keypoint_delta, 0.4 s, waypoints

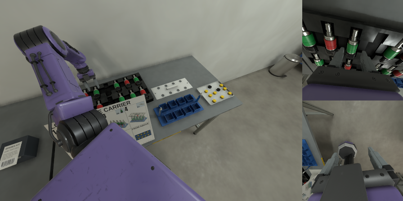R 582 337 -6, 0 100 0, 55 0 -84, 94. L -415 582 507, 12 96 -27, 91 0 42, 52. Base. Head 38 56. Camera 669, 0 83 56, 100 0 0

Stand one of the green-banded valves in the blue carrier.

R500500500 L498549497500500504500500503 B500500500 E499500
